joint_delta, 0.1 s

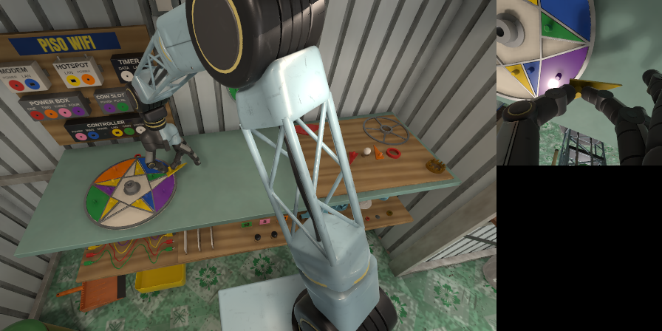R joints -27 28 6 101 0 53 99, 602 361 109, -5 4 -100, 40 -91 -5, 6, tips 0 -17 175, 30 94 176, 0 12 177, -30 94 176. Torso joints 334. Base. Camera 17 189 723, 65 -13 -75, -19 -98 0

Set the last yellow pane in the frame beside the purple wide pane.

R506544555446463507572494t500515494i500500500m500478490r500500500
